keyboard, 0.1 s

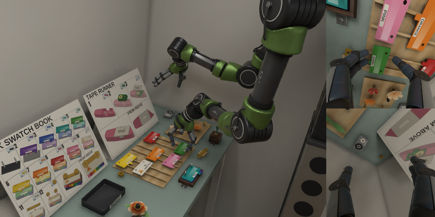R 83 643 1519, -37 90 23, -85 -22 -49, 126, tips 0 -75 146, 12 74 147, -12 74 147. L 155 805 1216, 0 100 0, -95 0 31, 53, tips 0 35 145, 12 -34 146, -12 -35 146. Base. Camera 1675, 4 46 89, 100 -9 0

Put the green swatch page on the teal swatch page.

L> f2 w1
